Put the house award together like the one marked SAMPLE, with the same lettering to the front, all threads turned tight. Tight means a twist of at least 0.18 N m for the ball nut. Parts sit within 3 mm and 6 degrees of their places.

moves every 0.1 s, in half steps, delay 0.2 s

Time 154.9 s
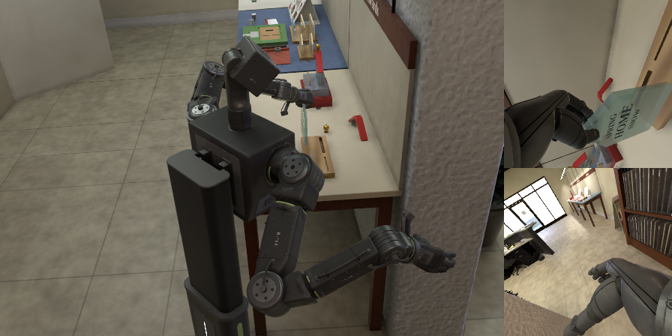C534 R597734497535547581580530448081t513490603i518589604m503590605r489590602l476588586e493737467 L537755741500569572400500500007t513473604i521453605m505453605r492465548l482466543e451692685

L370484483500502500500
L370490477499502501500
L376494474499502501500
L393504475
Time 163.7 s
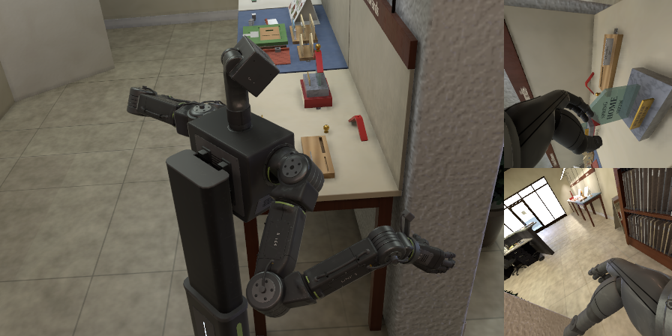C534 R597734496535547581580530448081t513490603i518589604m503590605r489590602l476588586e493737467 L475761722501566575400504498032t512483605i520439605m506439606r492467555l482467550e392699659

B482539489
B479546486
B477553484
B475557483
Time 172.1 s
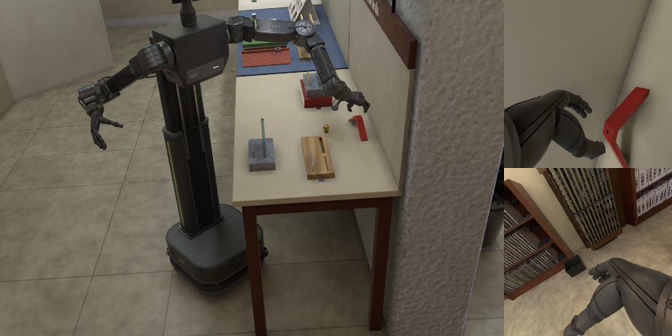C534 R357734667581547465448530420081t513490603i518589604m503590605r489590602l476588586e327737771 L600783773512585551401505515050t512492605i520429605m506429606r492467555l482467550e544705815

L513516488494468506500
L510512493496476504500
hold
hold
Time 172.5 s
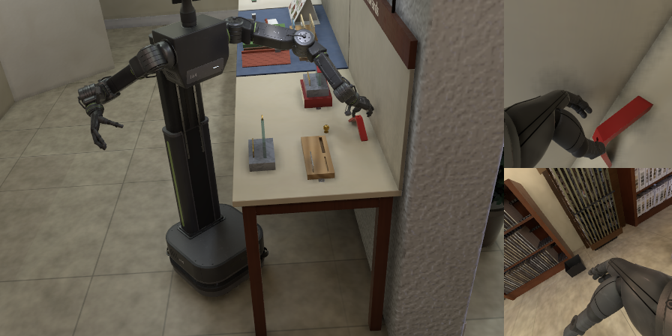C534 R357734667581547465448530420081t513490603i518589604m503590605r489590602l476588586e327736771 L603787770495587549401500490050t512492605i520429605m506429606r492467555l482467550e542711801

L499500501
hold
L499500501500500500500
hold
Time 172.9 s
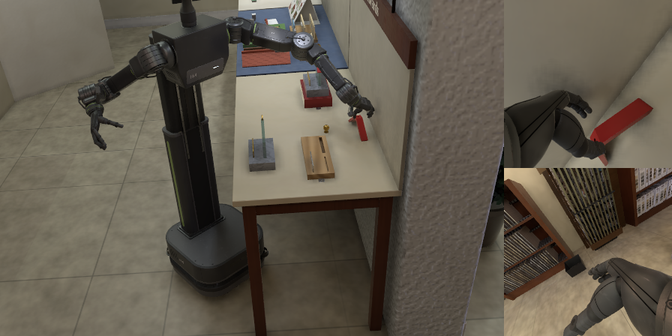C534 R357734667581547465448530420081t513490603i518589604m503590605r489590602l476588586e327736771 L603788770493587548401500486050t512492605i520429605m506429606r492467555l482467550e541713798

hold
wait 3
L498498504
hold
hold
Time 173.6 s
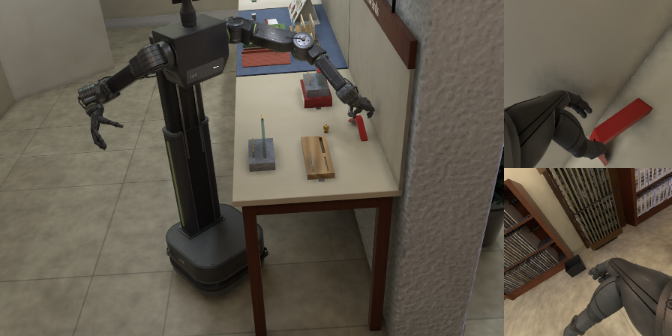C534 R357734667581547465448530420081t513490603i518589604m503590605r489590602l476588586e327736771 L603788770493587548401500486050t512492605i520429605m506429606r492467555l482467550e541713798

hold
L497510506
L497522511
L495534515499498499500
L495538518t500497500i500503500m500503500
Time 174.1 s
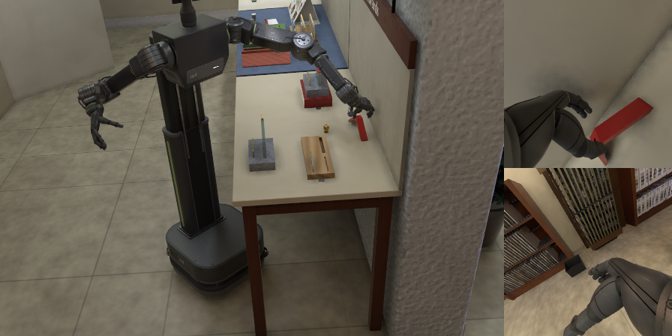C534 R357734667581547465448530420081t513490603i518589604m503590605r489590602l476588586e327736771 L603788770493587548401500486050t512492605i520429605m506429606r492467555l482467550e541713798

L497534517t500495500i500505500m500505500
L497530514500500500500i500505500m500505500
L497518508t500495500i500505500m500506500
Lt500496500i500505500m500506500
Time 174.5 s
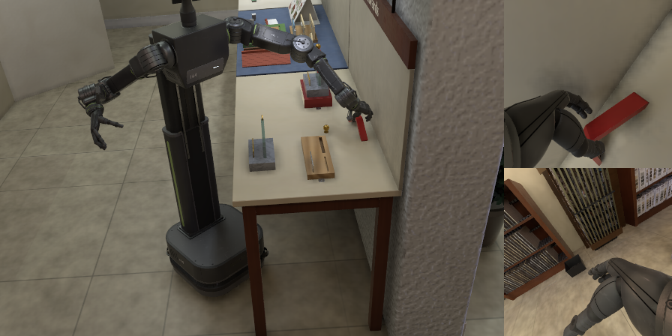C534 R357734667581547465448530420081t513490603i518589604m503590605r489590602l476588586e327736771 L603794773493588548401500485046t512490605i520432605m506432606r492467555l482467550e540716798

Lt500496500i500505500m500506500
Lt500496500i500505500m500506500
Lt500496500i500505500m500506500
Lt500495500i500505500m500506500
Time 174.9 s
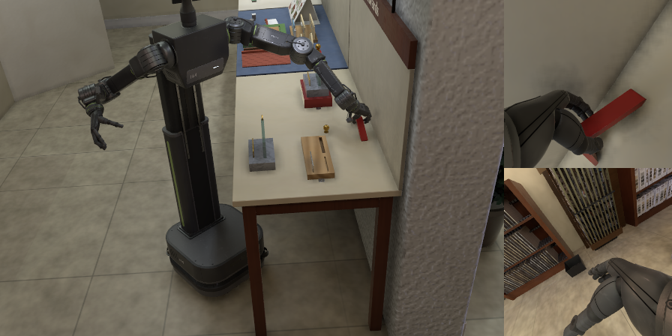C534 R357734667581547465448530420081t513490603i518589604m503590605r489590602l476588586e327736771 L602797774493588548401500485034t513485605i520438605m506439606r492467555l482467550e540718798

Lt500498500i500505500m500501500
Lt500500499i500505500
L499488501t500494498i500502499m500505498
L499476501t501485497i499505498m499508497r500499498l501500498
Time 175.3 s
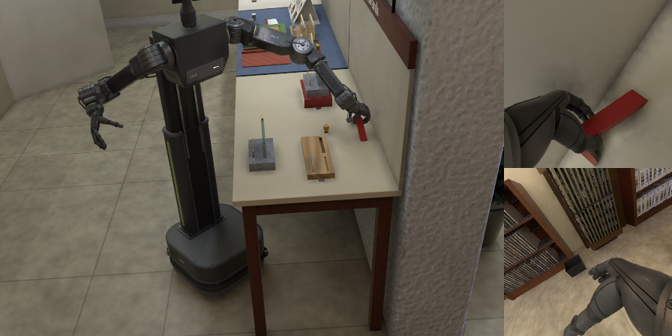C534 R357734667581547465448530420081t513490603i518589604m503590605r489590602l476588586e327736771 L602797774493588548401500485027t513483605i520443606m506443606r492467555l482467550e540718798

L499460501t502478495i499507498m499511496r500500497
L499452501t502478495i499509498
L499454501m500511496r500500498l500500498
L499464501r500500498l500500498
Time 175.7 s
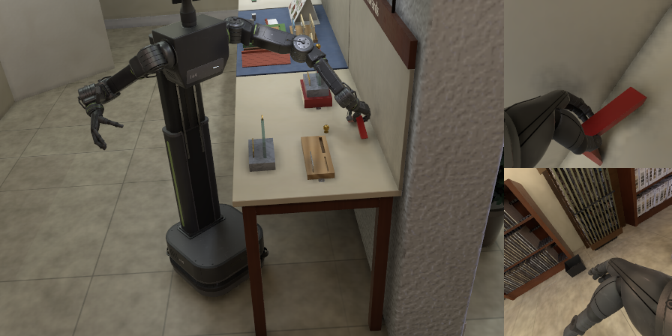C534 R357734667581547465448530420081t513490603i518589604m503590605r489590602l476588586e327736771 L602794774493588548401500485025t513481604i520443605m505444606r492466554l482467549e541716800

L499476501i498510497r500500498
Lt501480494r500500498l500500498
hold
Lr500500498l500499498
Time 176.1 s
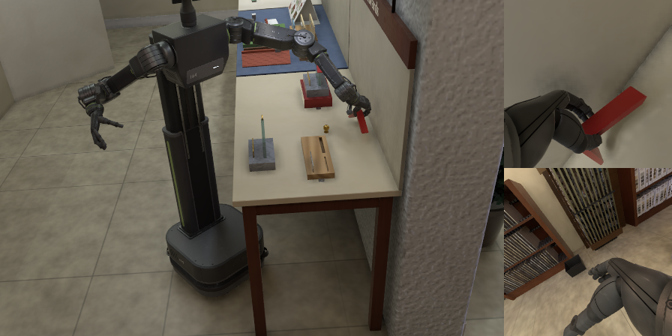C534 R357734667581547465448530420081t513490603i518589604m503590605r489590602l476588586e327736771 L602787774493588548401500485025t513481605i520443605m506443606r492466551l482467547e542712803

L499498501
hold
L496498501500502503500r500499499l500499498
L490498498500506506500
L482496495500514511500
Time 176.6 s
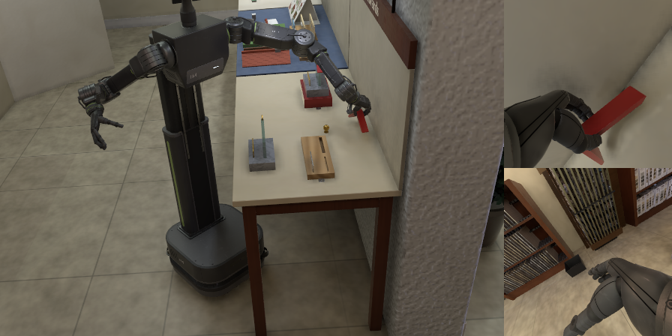C534 R357734667581547465448530420081t513490603i518589604m503590605r489590602l476588586e327736771 L602787774493588548401500485025t513481604i520444605m506444606r492467549l482466544e542711803

L470496492501524518500i499509497r499499499e507480521
L458494490501534527500
L447494487501542535500
L438492484500548541500
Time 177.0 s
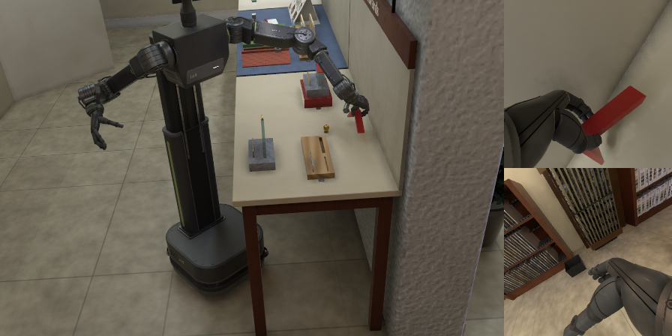C534 R357734667581547465448530420081t513490603i518589604m503590605r489590602l476588586e327736771 L599787772491587549400492495025t513481604i520444605m506444606r492465548l482465543e543710805

L434494483499550542500
L433492481499552542500
L430488481499554542500
L428486480498556541500
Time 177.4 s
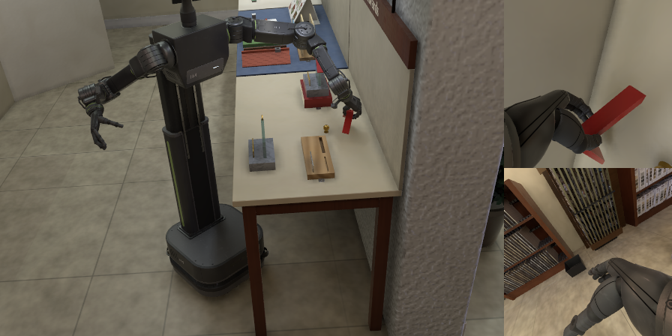C534 R357734667581547465448530420081t513490603i518589604m503590605r489590602l476588586e327737771 L589786770485584552407470522025t513481604i520443605m506444606r491465548l482465543e544706812

L427482481496558540500
L426480480493558537500e501484527
L423476477491560534500e501482524
L423472477489560532500
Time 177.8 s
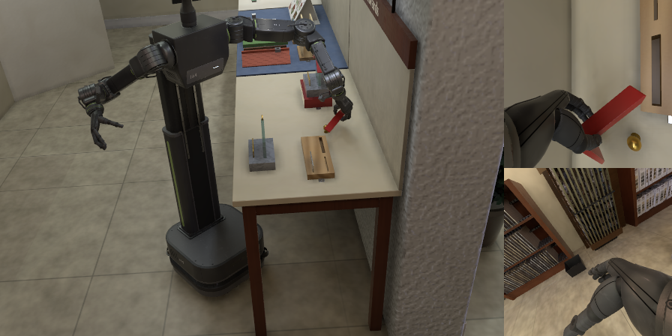C534 R357734667581547465448530420081t513490603i518589604m503590605r489590602l476588586e327737771 L577783766484581556429451551025t513481604i520443605m506444606r491465548l482465543e544704817

L421470475488562531500
L421468475485562528500
L421466475484562526500
L420466477482562522500
